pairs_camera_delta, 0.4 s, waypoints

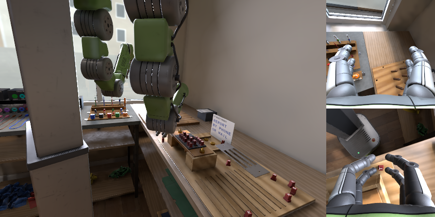R -14 136 838, -39 89 22, -7 -27 96, 21, tips 18 -19 147, 18 18 146, -18 18 147, -18 -18 147. L -215 -278 1200, 7 38 92, 98 -22 2, 126, tips 18 74 147, 18 -74 147, -18 -74 147, -18 74 147. Base. Camera 425, 5 -96 -27

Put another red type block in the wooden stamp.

R: position x=+0 y=+5 z=+2 rotation rx=+0.5 ry=+0.1 rz=+0.0 grip=+1 thumb thumb_x=+0 thumb_y=+0 thumb_z=+0 index index_x=+0 index_y=+0 index_z=+0 middle middle_x=+0 middle_y=+0 middle_z=+0 ring ring_x=+0 ring_y=+0 ring_z=+0 | L: position x=+0 y=+0 z=+0 rotation rx=-0.2 ry=+0.0 rz=+0.2 | base forward=+0 left=+0 turn_left=+0.0
